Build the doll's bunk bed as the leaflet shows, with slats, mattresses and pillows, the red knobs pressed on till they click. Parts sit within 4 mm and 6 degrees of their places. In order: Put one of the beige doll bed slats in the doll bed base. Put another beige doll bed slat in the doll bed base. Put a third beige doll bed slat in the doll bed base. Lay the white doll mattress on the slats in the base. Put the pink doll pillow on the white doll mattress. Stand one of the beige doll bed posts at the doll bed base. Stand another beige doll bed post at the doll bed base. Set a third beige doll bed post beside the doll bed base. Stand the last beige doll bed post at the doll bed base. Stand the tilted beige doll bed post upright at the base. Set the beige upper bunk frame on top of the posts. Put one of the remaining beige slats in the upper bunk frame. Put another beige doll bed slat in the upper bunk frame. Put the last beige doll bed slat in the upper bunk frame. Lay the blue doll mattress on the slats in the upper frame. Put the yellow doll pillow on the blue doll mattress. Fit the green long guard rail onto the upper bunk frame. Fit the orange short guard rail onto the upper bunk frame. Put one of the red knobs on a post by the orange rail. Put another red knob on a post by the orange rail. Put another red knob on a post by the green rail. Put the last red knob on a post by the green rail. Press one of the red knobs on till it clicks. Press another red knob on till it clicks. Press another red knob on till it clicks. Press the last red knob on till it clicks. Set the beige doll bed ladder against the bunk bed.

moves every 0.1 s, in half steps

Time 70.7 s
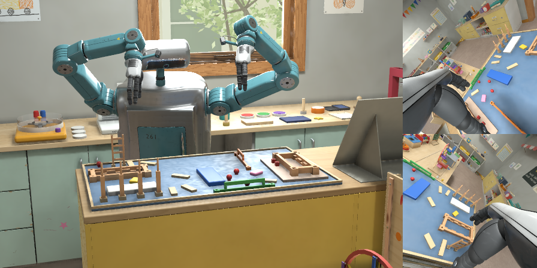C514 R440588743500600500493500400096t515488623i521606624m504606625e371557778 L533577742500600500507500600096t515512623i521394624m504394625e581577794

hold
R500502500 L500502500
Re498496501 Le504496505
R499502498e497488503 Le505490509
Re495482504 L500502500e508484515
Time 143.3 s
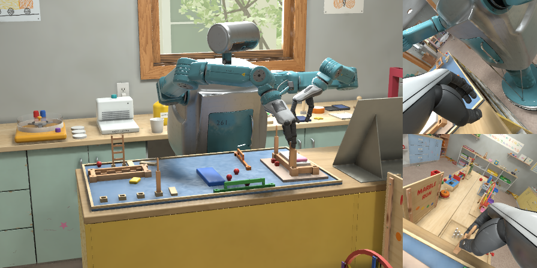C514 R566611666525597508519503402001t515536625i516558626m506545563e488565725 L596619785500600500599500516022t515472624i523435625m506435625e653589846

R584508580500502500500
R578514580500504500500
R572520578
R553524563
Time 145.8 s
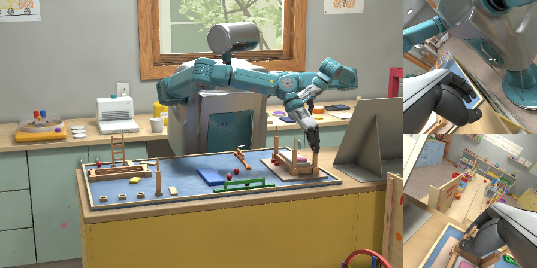C514 R589622691526596504517500402003t515534625i516559626m506545563e501566730 L596619785500600500599500516022t515472624i523435625m506435625e653590846

R496474498t500501500i500500499
R481452493t500497500i499503500
R461434489t500492500i499509500m500499504
R435434480t500491500i499509500e434458492
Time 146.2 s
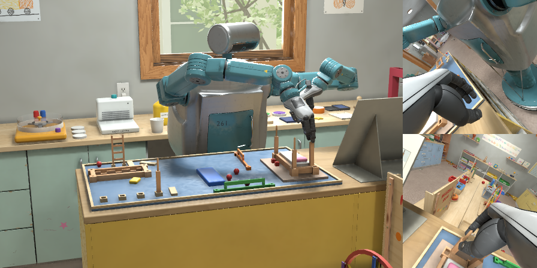C514 R584611689527596504517499402010t515529625i515564626m507544564e497562730 L596619785500600500599500516022t515472624i523435625m506435625e653590846

R415446473500498500500t500495500i500506500m500499508e419462486
R403462468e405476483
R397476465501498502500e403488484
R395486465501498502500i500499500m500501503e403492490
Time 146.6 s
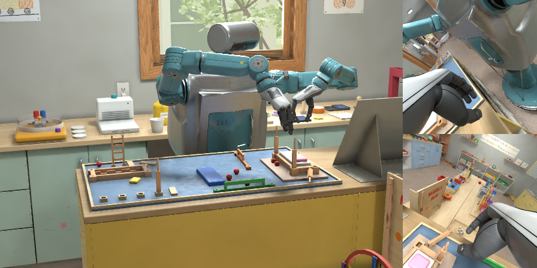C514 R563604682526596504518499402015t515526625i515568626m507543571e478556726 L596619785500600500599500516022t515472624i523435625m506435625e653589846

R393492466501498502500m500500502e404498494
R393498466501496502500m500500502e404508497
R395502465m500500502e409514500
R395506465e410520504
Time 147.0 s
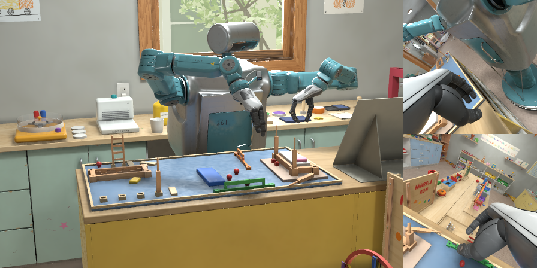C514 R540604675526596505520500402015t515526625i515568626m507543573e457557726 L596619785500600500599500516022t515472624i523435625m506435625e653589846

R393508466501498502500e414522509
R393510466e417522515
R396512466500498500500
R396514466500498500500
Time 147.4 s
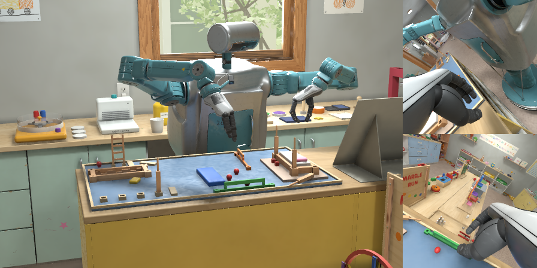C514 R518606668526596505522500402015t515526625i515568626m507544574e439562728 L596619785500600500599500516022t515472624i523435625m506435625e653589846

R393516466501498502500
R395516465501498502500
R396516466e448528522
R396518466500498500500e453524523
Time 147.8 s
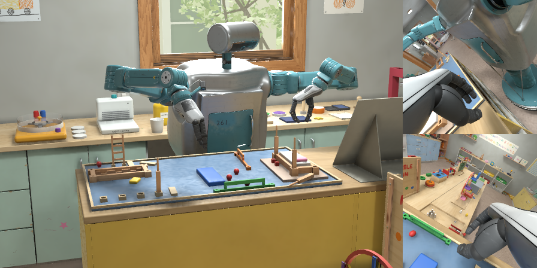C514 R495609661526596506523500403015t515526625i515568626m507544574e427570732 L596619785500600500599500516022t515472624i523435625m506435625e653589846

R396520466e461526519
R396526466501498502500e466530516
R399530467501498502500e474524515
R407534470500498500500
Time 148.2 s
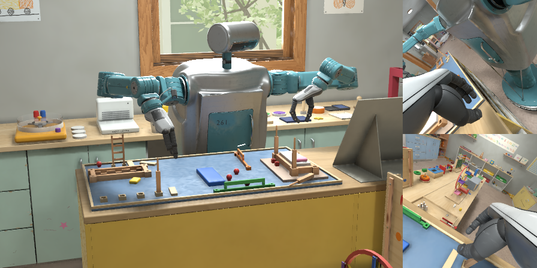C514 R474615654525596507525501403015t515526625i515568626m507544574e419575736 L596619785500600500599500516022t515472624i523435625m506435625e653589846

R419538475
R447536482
R474530491
R492516497
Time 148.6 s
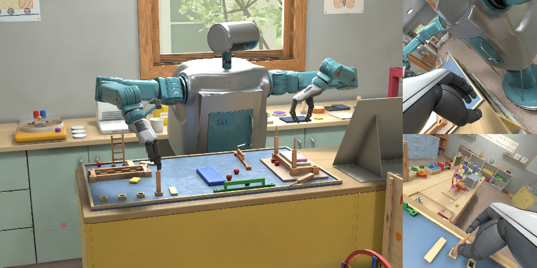C514 R464622651525596507525501403015t515526625i515568626m507544574e417579737 L596619785500600500599500516022t515472624i523435625m506435625e653589846

hold
hold
hold
R501514502498496501500
R501528502
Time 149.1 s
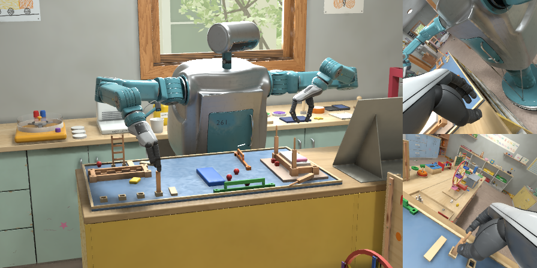C514 R464624651525597507527500404015t515526625i515568626m507544574e417580737 L596619785500600500599500516022t515472624i523435625m506435625e653589846

R500530503500496500500
R498522501t500504500i500495500
R500512500500500500500t500506500i500493500
R500506500t500506500i500493500
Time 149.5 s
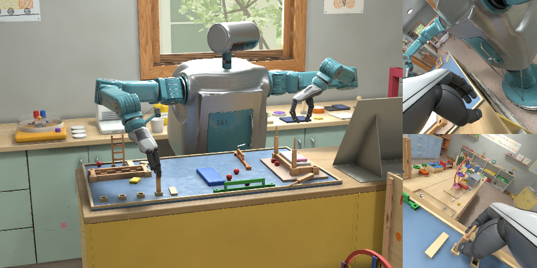C514 R464628651525597507528500404010t515529625i515564626m507544574e416582737 L596619785500600500599500516022t515472624i523435625m506435625e653589846

Rt500506500i501492500
Rt500506500i501493500
Rt500505499i501492499
Rt500502499i500496499
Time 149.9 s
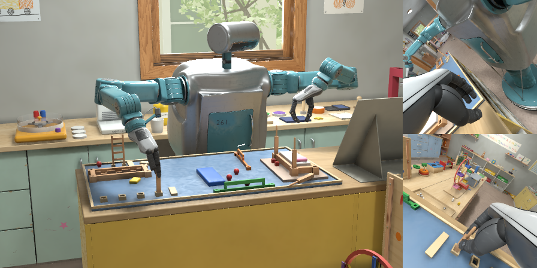C514 R464628651525597507528500404002t515534625i516557627m507544574e416582737 L596619785500600500599500516022t515472624i523435625m506435625e653589846

Rt500506498i501492497m500500499
Rt501511497i502489496m500500497
Rt501513496i502489496
Ri502489496m500500497
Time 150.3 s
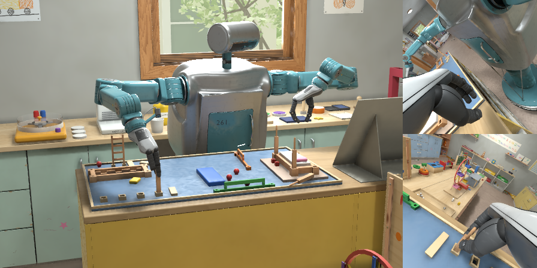C514 R464628651525597507528500404001t515534625i516556626m507544571e416582737 L596619785500600500599500516022t515472624i523435625m506435625e653589846

Rm500500497
R500492500i502488496m500500497
R502480499
R517462504m500500497
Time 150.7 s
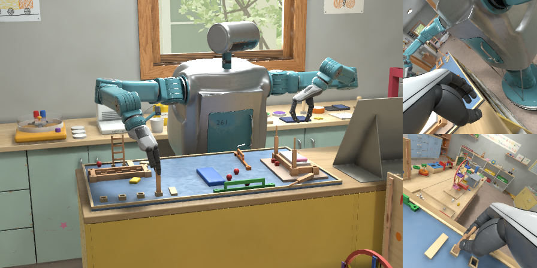C514 R464625651525597507527500404000t515535624i516556626m507544568e416581737 L596619785500600500599500516022t515472624i523435625m506435625e653589846

R540448512
R565442520500502500500
R585444527501502502500t502511497m500500497e523464490
R596448530501502502500e531458486
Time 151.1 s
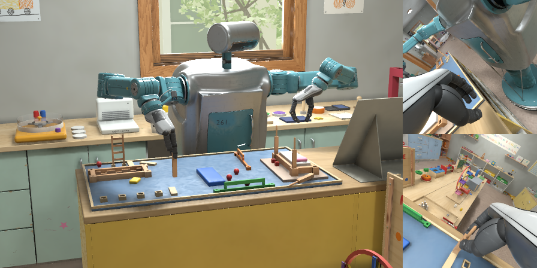C514 R476615655525597507527501404000t515535624i516556626m507544566e419576736 L596619785500600500599500516022t515472624i523435625m506435625e653589846

R600452532e533460487
R603458532502504499500m500501498
R603458532502504499500
R604460534
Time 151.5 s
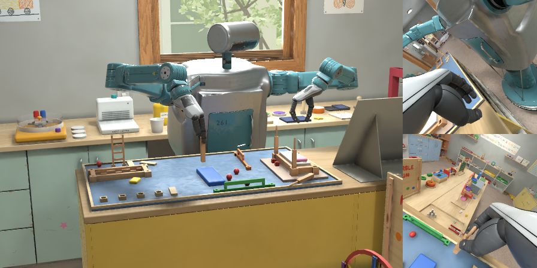C514 R500604663525597507524501403001t515534625i516556626m507545563e427568732 L596619785500600500599500516022t515472624i523435625m506435625e653589846

R606462532500502500500e561456484
R606462532
R604464534500502500500
R604466534500504500500
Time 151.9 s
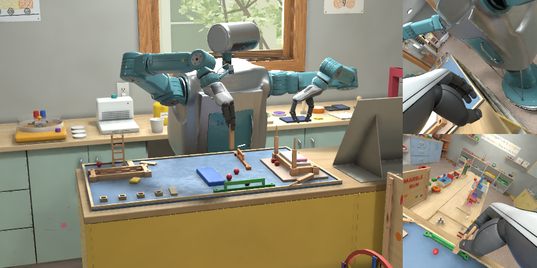C514 R520597669524597507523501403001t515534625i516556626m507545563e441560729 L596619785500600500599500516022t515472624i523435625m506435625e653589846

R606468532e583466491
R607470534501502502500e588462500
R607472534500502500500
R607478534500504500500
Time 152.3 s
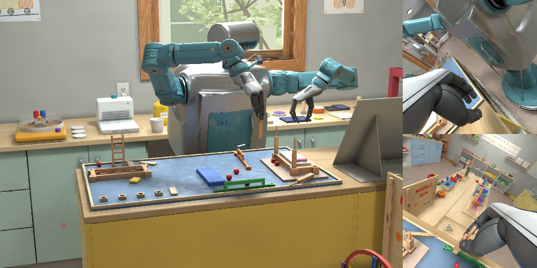C514 R545590677524597507520502402001t515534625i516556626m507545563e460552728 L596619785500600500599500516022t515472624i523435625m506435625e653589846

R608482532
R610490534500502500500e603490514
R610498534500502500500e605496519
R607510534500504500500e604508521
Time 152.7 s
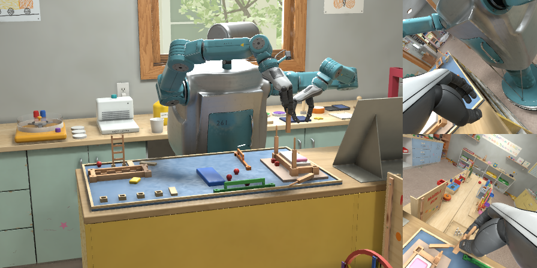C514 R569589684523597507518503402001t515534625i516556626m507545563e482551731 L596619785500600500599500516022t515472624i523435625m506435625e653589846

R604528534e599520522
R592552529e587530517
R576576523499502498500e568542507
R553590515e543558489
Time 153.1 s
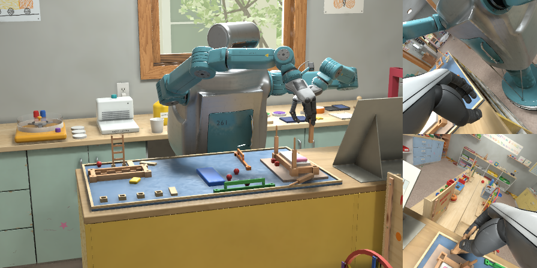C514 R587601689523597507517503401001t515534625i516556626m507545563e500557734 L596619785500600500599500516022t515472624i523435625m506435625e653589846

R529596509e518564479 Le500500500
R511584504e506548479
R503560500e499528487
R500532500e499514493
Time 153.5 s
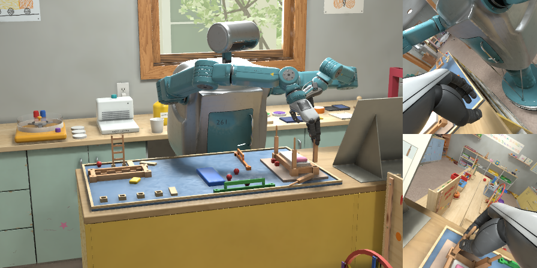C514 R589617690524597506516503401001t515534625i516556626m507545563e502567730 L596619785500600500599500516022t515472624i523435625m506435625e653589846

Re500504497
hold
R500498500
hold
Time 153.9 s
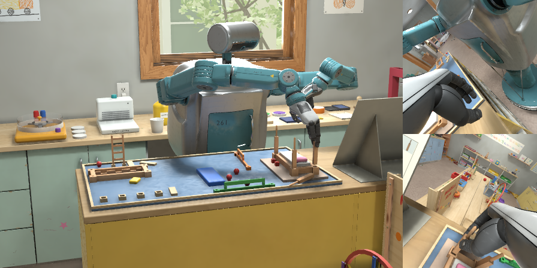C514 R589617690524597506516503401001t515534625i516556626m507545563e502567730 L596619785500600500599500516022t515472624i523435625m506435625e653589846

R500502500500502500500
R498504501499504498500
R498506504497506497500
R498514504497506500500t503512497
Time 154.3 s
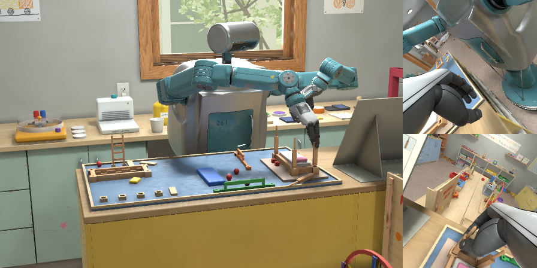C514 R589619690525597505513501401001t515534625i516556626m507545563e502567730 L596619785500600500599500516022t515472624i523435625m506435625e653589846

R498520501
R500524500
R500522500
hold
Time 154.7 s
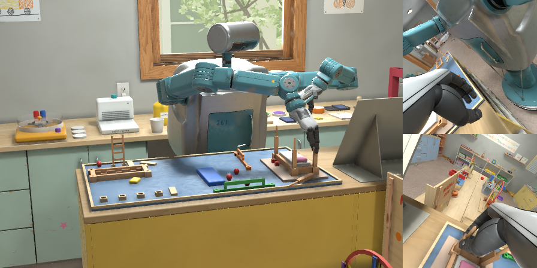C514 R589623690525597504512501401001t516535625i516556626m507545563e502569730 L596619785500600500599500516022t515472624i523435625m506435625e653589846

R500504500
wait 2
Rt501506498i501494498
R500500500t499500500i500499500
Rt500499500i500501500
Rt500498500i500502500
Rt501498500i500502500
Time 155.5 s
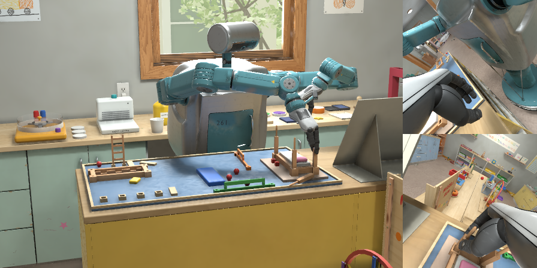C514 R589623690525597504512501401004t515533625i516558626m507545563e502569730 L596619785500600500599500516022t515472624i523435625m506435625e653589846

Rt501497500i500503500
Rt500493499i499509499m500498503
Rt500495499i499508499m500498505
Ri499506499m500499508
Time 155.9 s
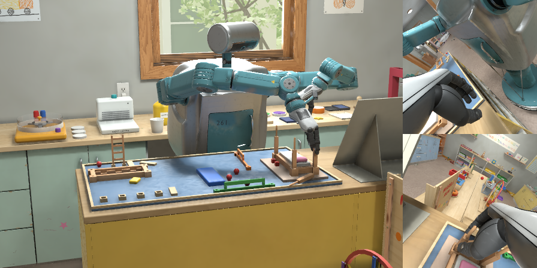C514 R589623690525597504512501401012t516527624i516565626m507543565e502569730 L596619785500600500599500516022t515472624i523435625m506435625e653589846

Rt499500500i499502500
R500498500m500500504
Ri500499500
R500498500m499500502
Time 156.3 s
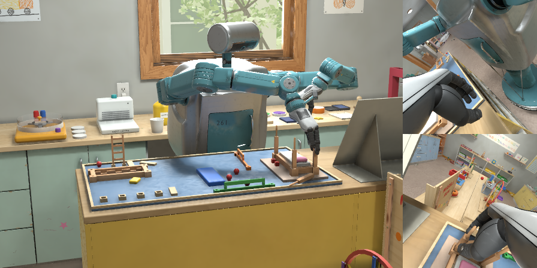C514 R589623690525597504512501401013t515527624i515567626m507543571e502569730 L596619785500600500599500516022t515472624i523435625m506435625e653589846

R500498500m499500502
R500492500m500500502
R500484500m500501502
R500468500
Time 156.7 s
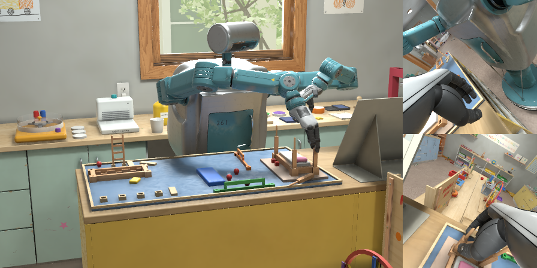C514 R589620690525597504512501401013t515527624i515567625m506543574e502568730 L596619785500600500599500516022t515472624i523435625m506435625e653589846

R499446498
R495438491500492497500t500499500
R486444481500480497500e471478494
R474466464502468496500
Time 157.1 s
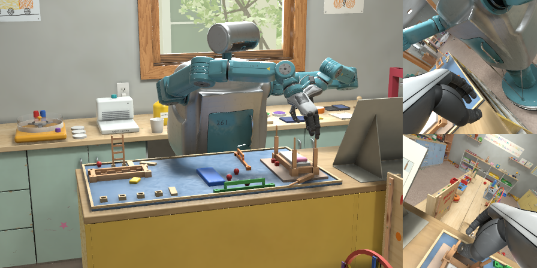C514 R587609688526596506522501402014t515527624i515567625m506544574e499564730 L596619785500600500599500516022t515472624i523435625m506435625e653589846

R464486449502454496500
R458510443503448495500
R458532443503448495500
R465556451503454495500
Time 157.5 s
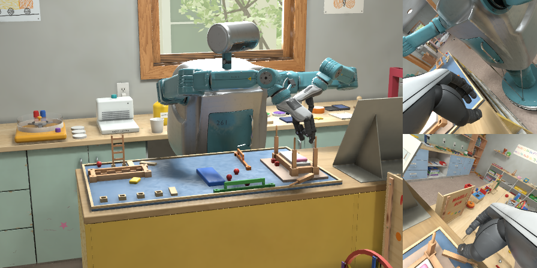C514 R579612677525595518555501417014t515526624i515567625m506544574e489572723 L596619785500600500599500516022t515472624i523435625m506435625e653589846

R473580463503464497500
R482592476502476499500
R490590485500486500500
R493572492500494500500
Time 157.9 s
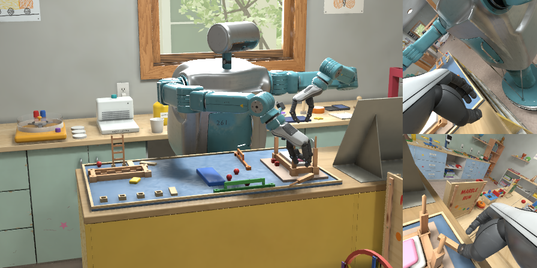C514 R575630672522595523568502426014t515526624i515567625m506544574e488586720 L596619785500600500599500516022t515472624i523435625m506435625e653589846

R499550498e499522498
R500528500e499508498
Re500502500
R500502500500498500500
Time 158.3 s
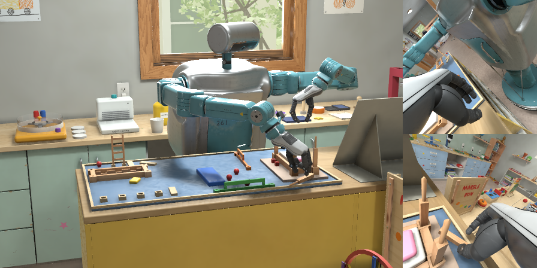C514 R575635672522595523568502427014t515526624i515567625m506544574e488589720 L596619785500600500599500516022t515472624i523435625m506435625e653589846

hold
R500502500500500500500
hold
hold
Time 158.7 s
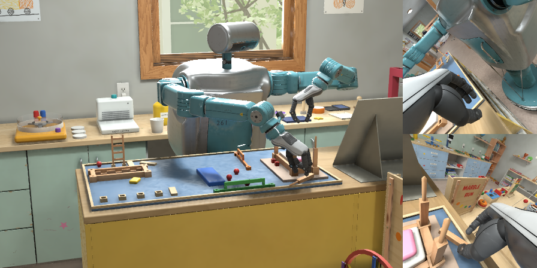C514 R575636672522595523568502427014t515526624i515567625m506544574e488589720 L596619785500600500599500516022t515472624i523435625m506435625e653589846

R499514498503500500500
R499526498505502503500
R502530499
R502522499t500503500i500497500
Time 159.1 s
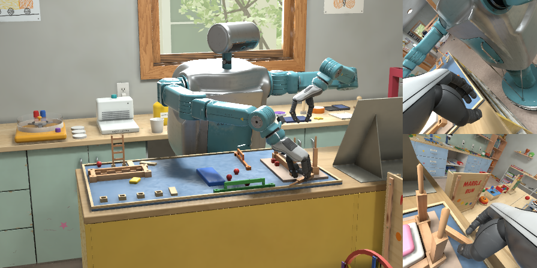C514 R575641672521594525567505426014t515526624i515566625m506544574e490592721 L596619785500600500599500516022t515472624i523435625m506435625e653589846

R501514502t500505500i500495500
R500506500t500505500i500495500
Rt500505500i500495500
Rt500504500i500495500
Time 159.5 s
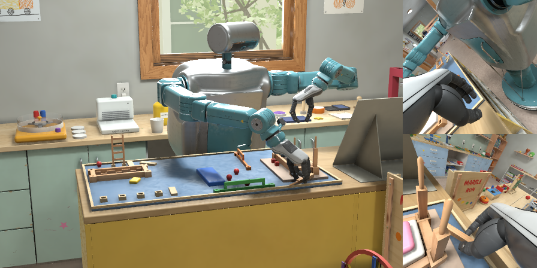C514 R575642672521594525567504426005t515532624i516561626m506544574e490593721 L596619785500600500599500516022t515472624i523435625m506435625e653589846

Rt500504500i500495500
Rt500504500i501494500
Rt500501500i500498500
Rt501504498i501495498m500500499
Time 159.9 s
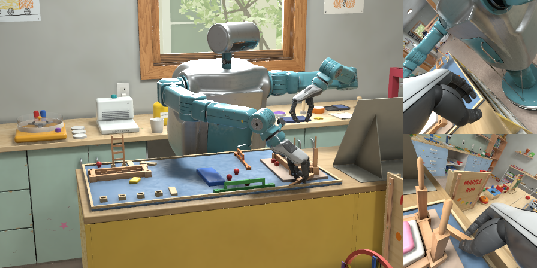C514 R575642672521594525567504426003t515534625i516558626m506544574e490593721 L596619785500600500599500516022t515472624i523435625m506435625e653589846

Rt501508497i502492496m500500497
R500492500t501511496i502490496
R500480500m500500497
R500456500t501510497m500500497
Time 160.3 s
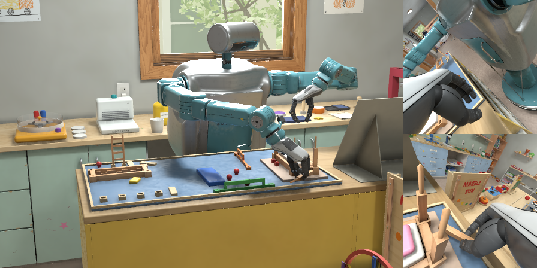C514 R575639672521594525567504426001t515535624i516557625m506544571e490592721 L596619785500600500599500516022t515472624i523435625m506435625e653589846

R500432500m500500497
R500410503498498501500m500500497
R502396509498496504500e512442511
R503394519492492509500m500500497e515432514
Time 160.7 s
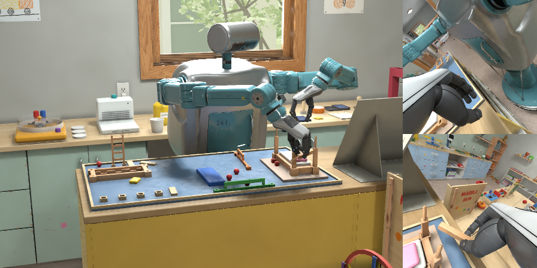C514 R575619673519595524569505428001t515535624i516557625m506544568e491583721 L596619785500600500599500516022t515472624i523435625m506435625e653589846

R505398530485484516500e516432521
R508410546476478521500
R510428560469472525500m500500497
R511450573463468527500
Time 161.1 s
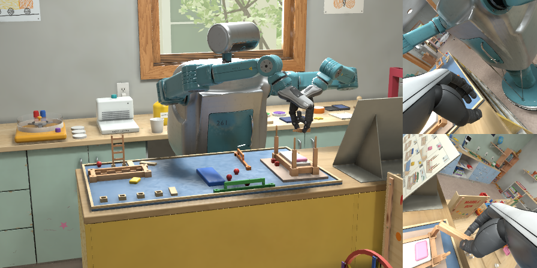C514 R576602683501600507580503440001t515535624i516557625m506544565e493569725 L596619785500600500599500516022t515472624i523435625m506435625e653589846

R509470577457464527500
R511488579454464527500
R509500580452464524500e488456516
R508510581451464520500e489456518
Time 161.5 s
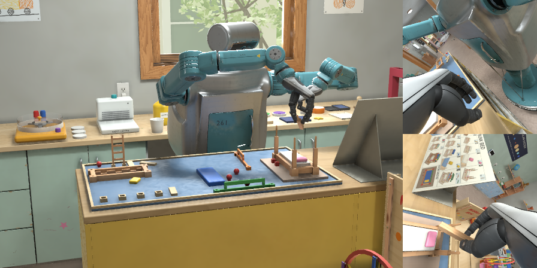C514 R578600698485594470592502462001t515535624i516557625m506544564e490559728 L596619785500600500599500516022t515472624i523435625m506435625e653589846

R506516580451464517500e492462518
R505524578451464514500e499466520
R506526580451462511500
R503530580450464507500
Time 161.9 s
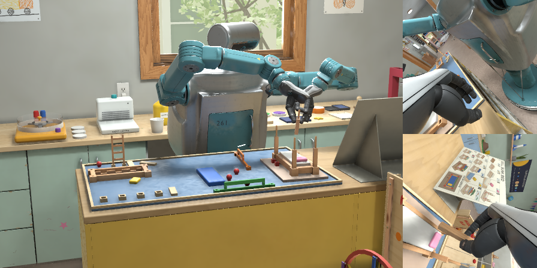C514 R579603712489578438599501484001t515535624i516557625m506544564e490552732 L596619785500600500599500516022t515472624i523435625m506435625e653589846

R502532578450464504500
R501536577449464500500
R502540575449464497500
R501546568452468494500
